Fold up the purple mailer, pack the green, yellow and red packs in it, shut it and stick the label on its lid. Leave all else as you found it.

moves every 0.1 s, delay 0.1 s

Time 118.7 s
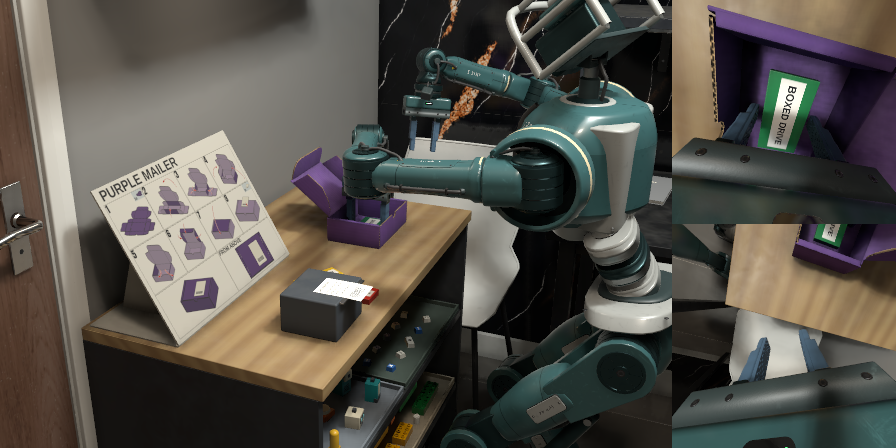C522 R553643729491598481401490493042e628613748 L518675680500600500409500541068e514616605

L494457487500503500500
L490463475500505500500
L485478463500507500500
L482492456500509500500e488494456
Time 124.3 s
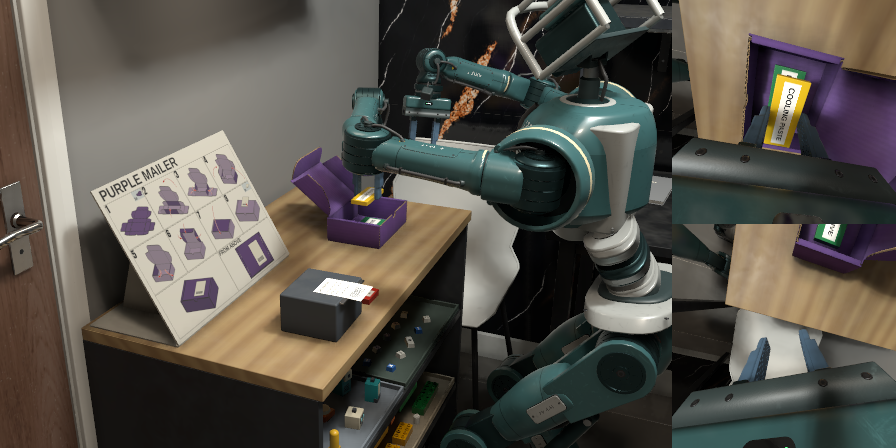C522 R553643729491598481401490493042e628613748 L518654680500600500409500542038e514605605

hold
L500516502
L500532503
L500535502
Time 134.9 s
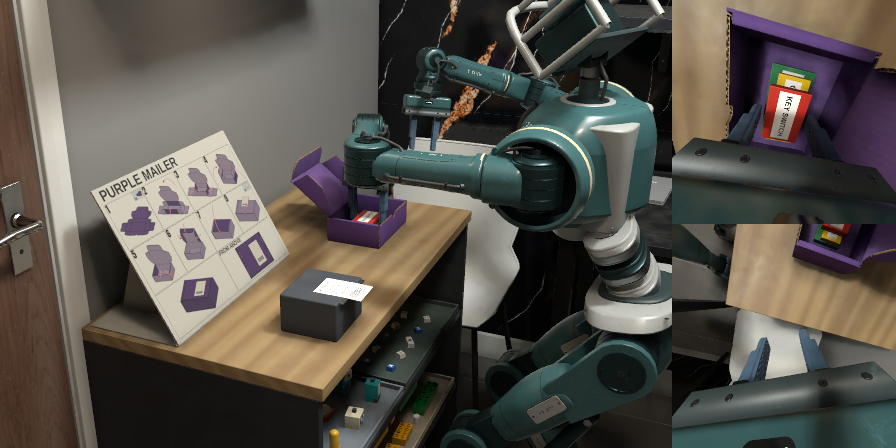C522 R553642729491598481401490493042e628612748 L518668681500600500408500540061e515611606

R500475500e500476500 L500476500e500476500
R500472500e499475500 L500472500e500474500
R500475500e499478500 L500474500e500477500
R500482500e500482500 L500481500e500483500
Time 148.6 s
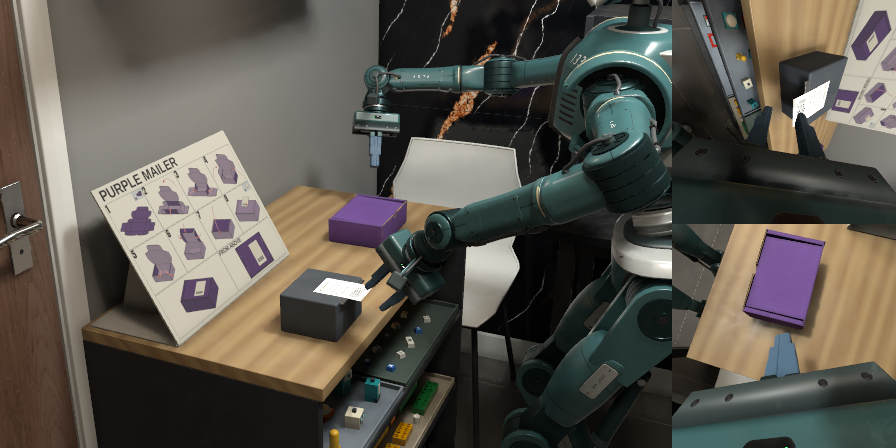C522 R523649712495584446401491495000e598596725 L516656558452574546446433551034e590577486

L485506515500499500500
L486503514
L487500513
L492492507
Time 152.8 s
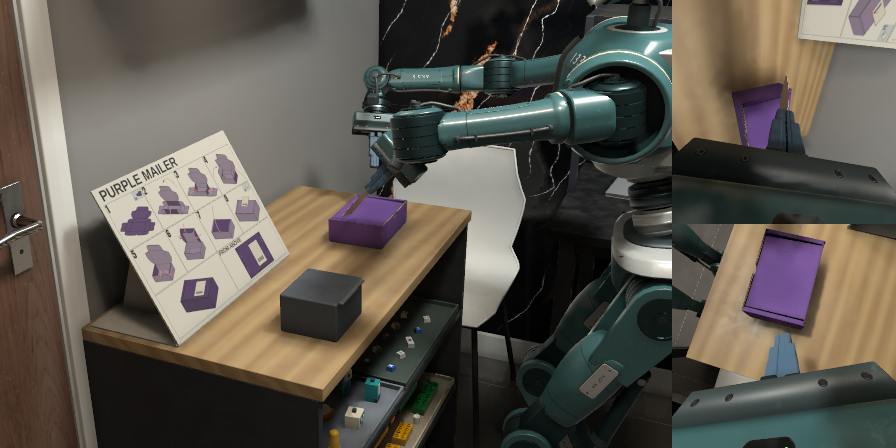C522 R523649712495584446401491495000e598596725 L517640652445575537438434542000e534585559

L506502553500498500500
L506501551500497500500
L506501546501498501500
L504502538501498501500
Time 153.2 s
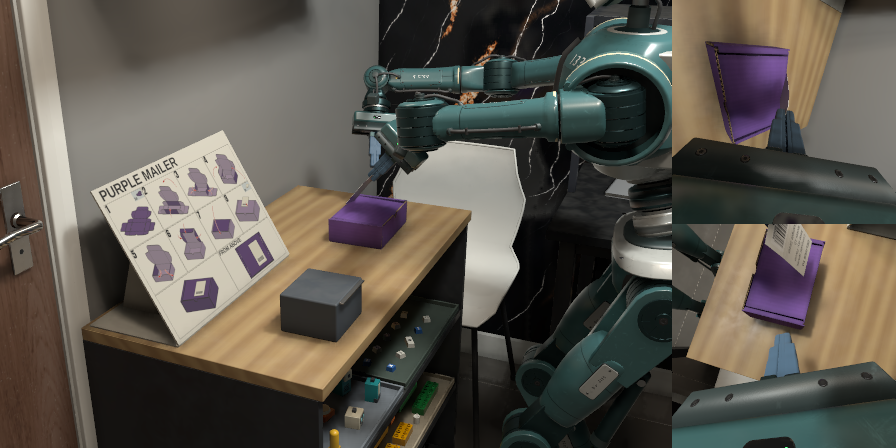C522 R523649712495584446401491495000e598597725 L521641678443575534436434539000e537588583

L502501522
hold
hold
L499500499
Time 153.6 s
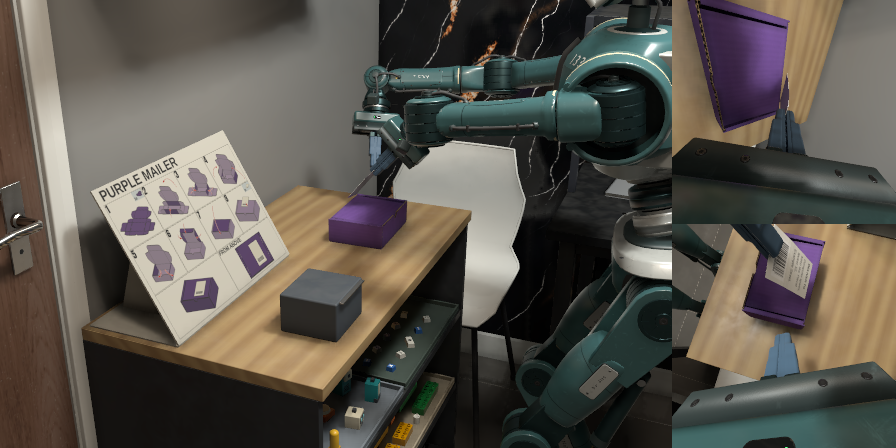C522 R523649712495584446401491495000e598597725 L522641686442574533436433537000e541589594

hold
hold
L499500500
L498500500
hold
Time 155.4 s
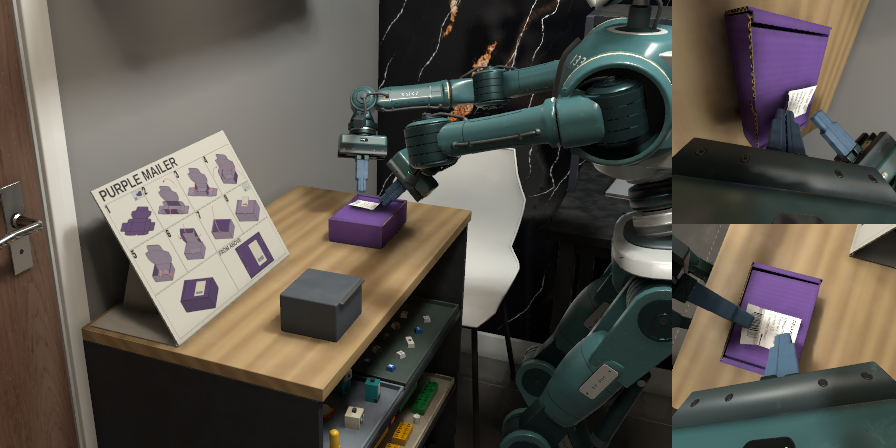C522 R515657688497584445401491493000e590601714 L527658681443573537438432540000e542598590

R501515498
R500509500
R500504500
hold
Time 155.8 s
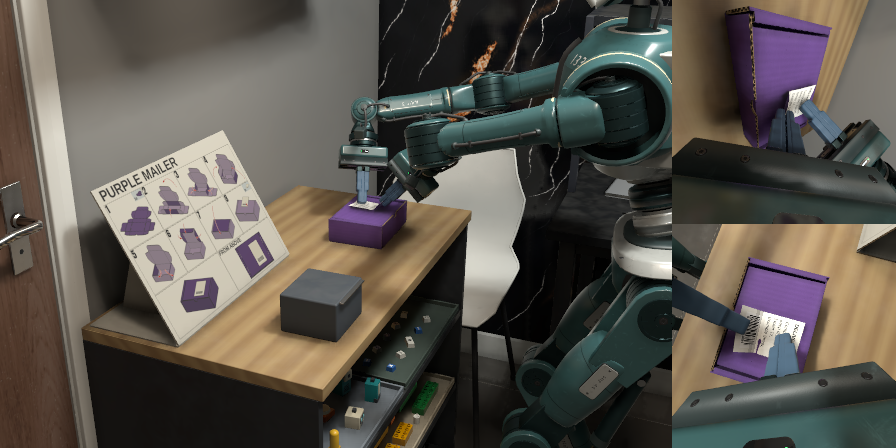C522 R515662685496584445401491493000e590604713 L527658681442573537439431540000e542598590

hold
L502505500498501498516
hold
hold
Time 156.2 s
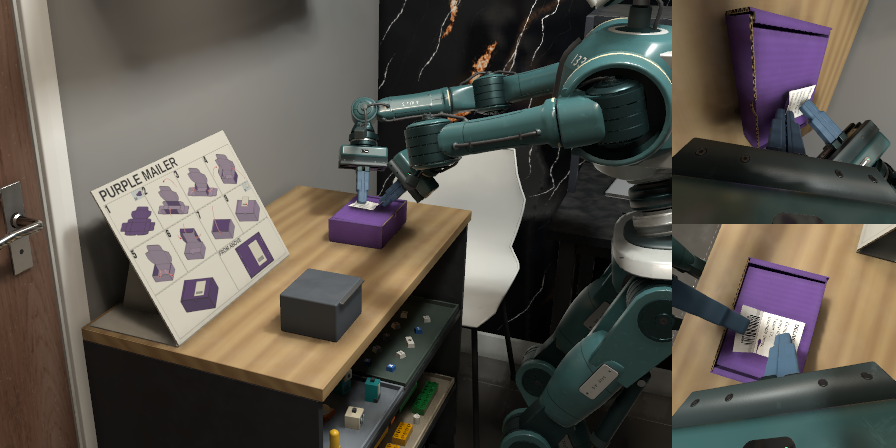C522 R515662685496584445401491493000e590604713 L527658681443573537439432540003e542598590

hold
L503498500
L507497496
L511496492
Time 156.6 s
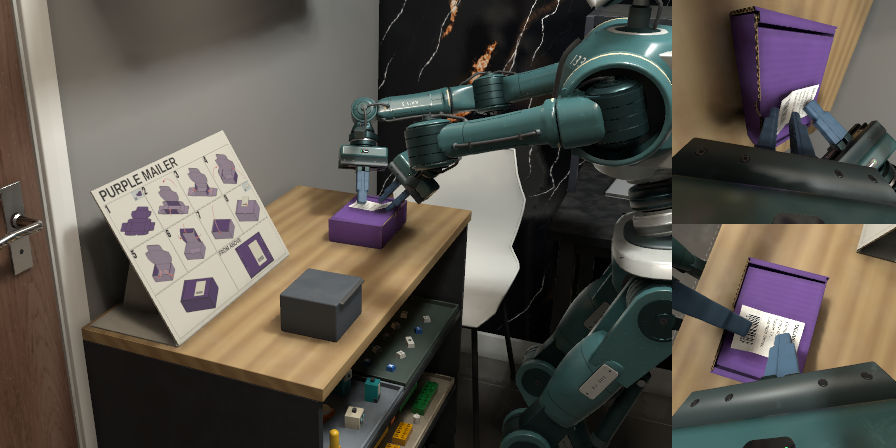C522 R515662685496584445401491493000e590604713 L528659681444574537438433541016e542598590

L515494490
L517489488
L521483485
R502499499 L517481480500500500540
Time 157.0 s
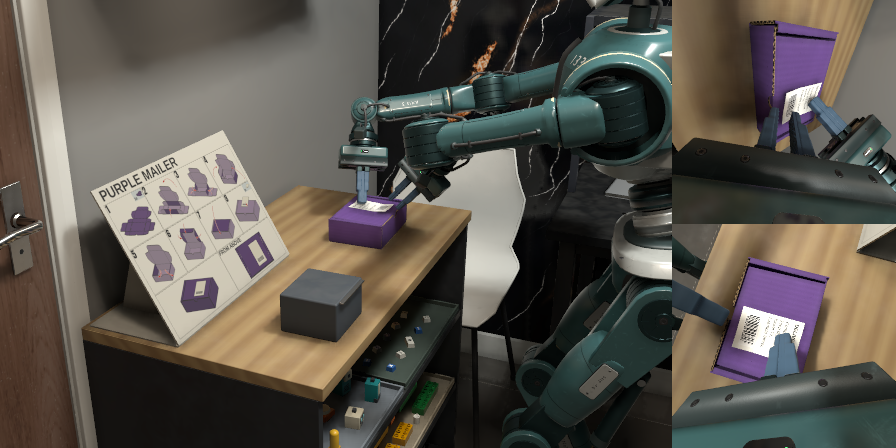C522 R515662685496584445401491493000e590604713 L533657677444574537438433541016e541597587

R506490498 L504483472500500500540
R511488496 L494485466500499499539
R517496493 L489488463
R516508493 L487489462
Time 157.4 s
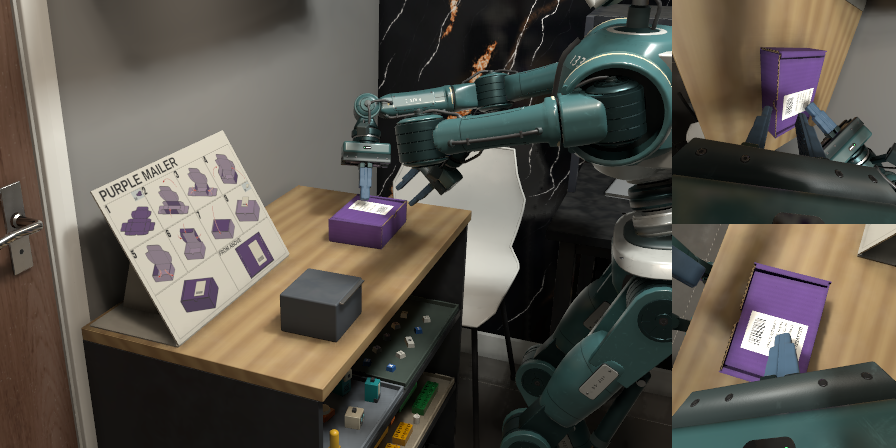C522 R517659684496584446401491493000e593604717 L537648665444574537438433541039e537593578

R509514496 L486490463
R503512498 L486490464
R501507499 L486490464
R503500499 L490494474e500488471
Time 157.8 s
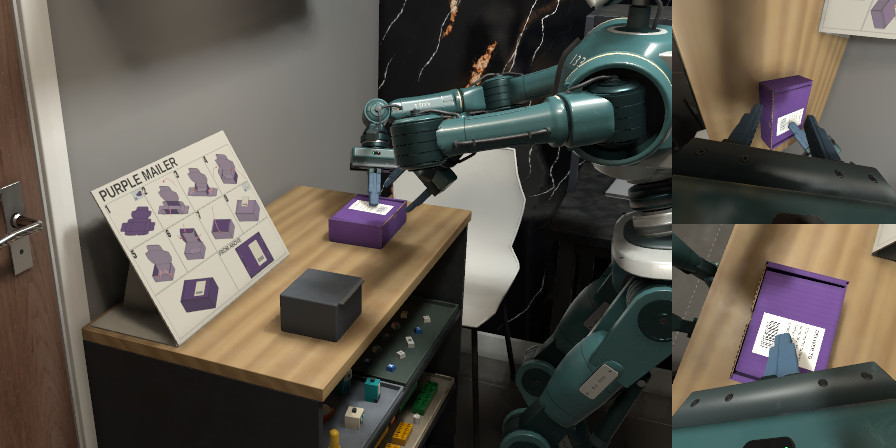C522 R522663683496584445401491493000e597606720 L532643649444574537438433541060e534589560

R505491498 L495498488e500493486
R510487495
R517494493
R517507493
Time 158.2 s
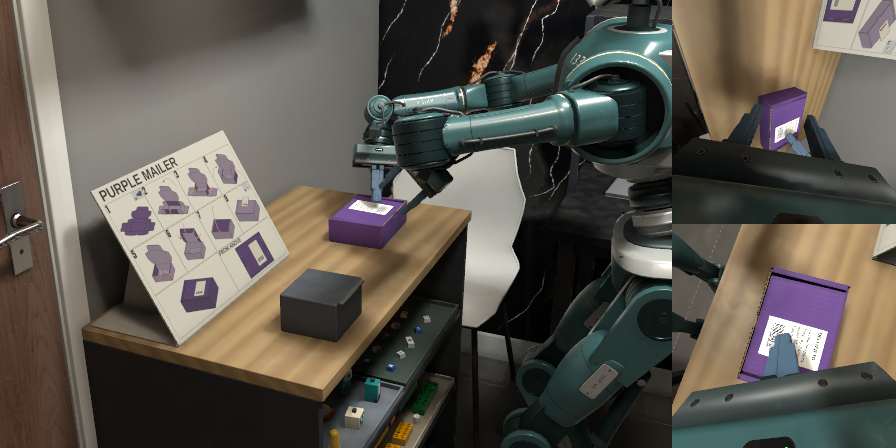C522 R524660682496584446401491493000e600605722 L529642642444574537438433541060e534586552

R510514496
R503513498
hold
R500505500
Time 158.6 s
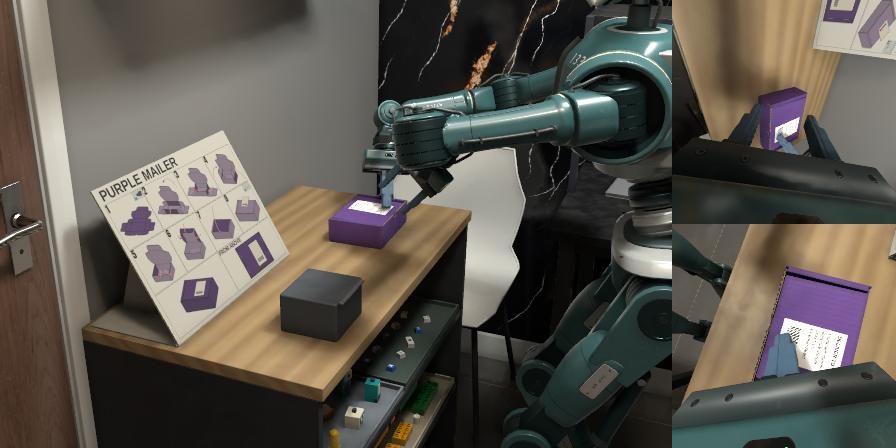C522 R529663680496584446401491493000e603607724 L529642642444574537438433541060e534586552

hold
L499500500
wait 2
R501488502501500500540
R503472507503501500540
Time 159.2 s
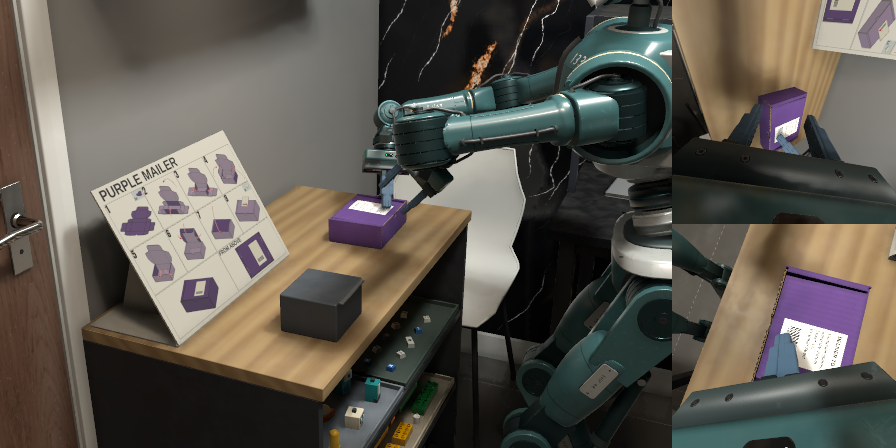C522 R529663680496584445401491493000e603607724 L529642642444574537438433541060e534586552

R506463518506503500540
R512466530510504499540
R515471540512506499540
R516476542513507500540
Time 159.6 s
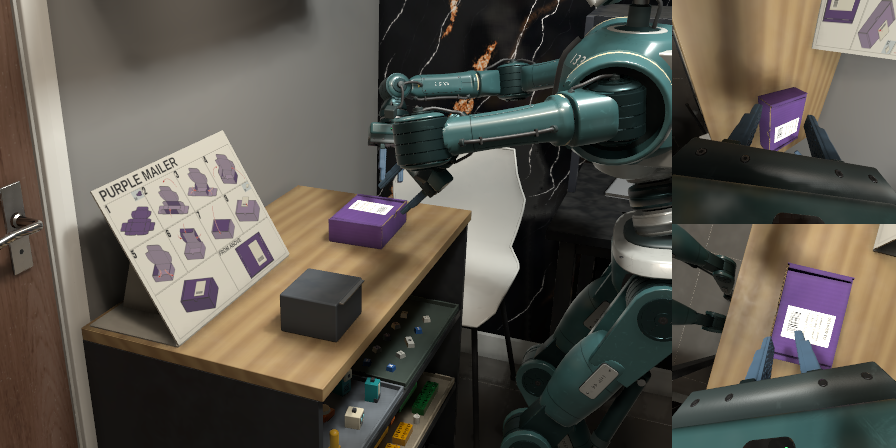C522 R532648689494589455400492496035e607600730 L529642642444574537438433541060e534586552

R515479540513506500500
R513482535511505500500
R510485529509504500500
R508489522507503500500
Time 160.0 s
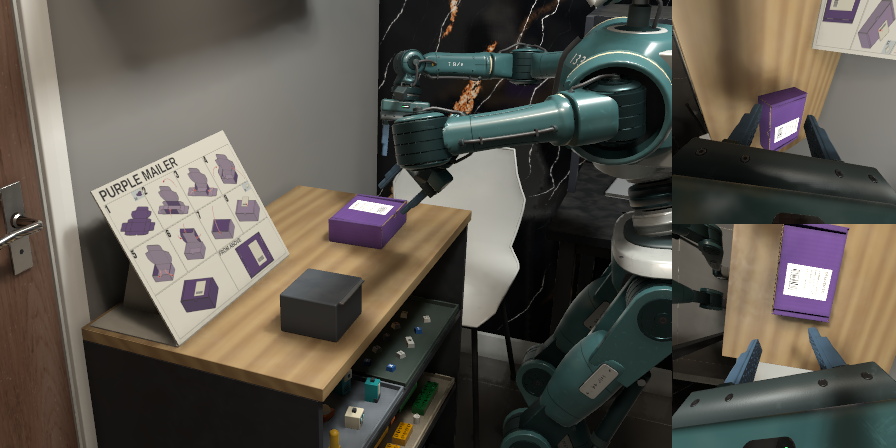C522 R538639706491596473400492504070e615592737 L529642642444574537438433541060e534586552

R505495511504502499500
R501498504
R500500500500500500500
hold
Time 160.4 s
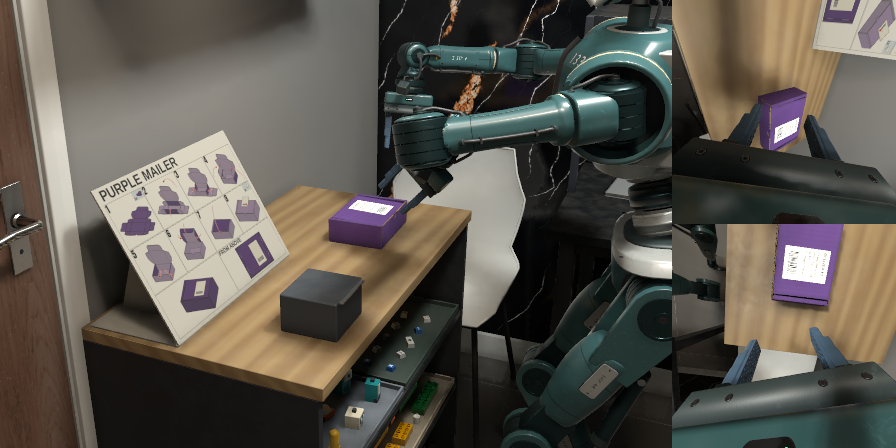C522 R540637710491597478401492506070e618590739 L529642642444574537438433541060e534586552

hold
hold
hold
hold
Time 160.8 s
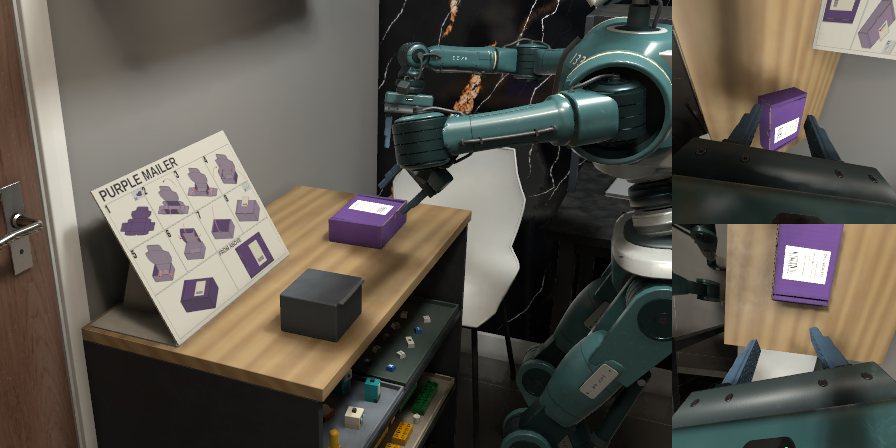C522 R540637710491597478401492506070e618590739 L529642642444574537438433541060e534586552

hold
hold
hold
hold
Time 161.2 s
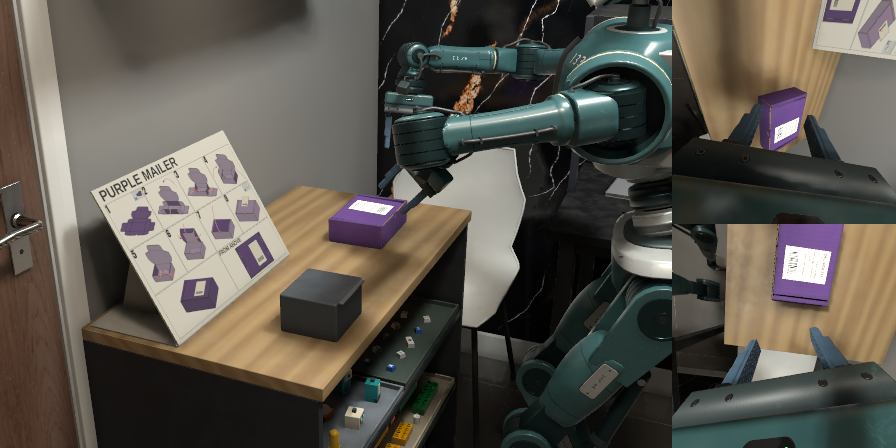C522 R540637710491597478401492506070e618590739 L529642642444574537438433541060e534586552

done
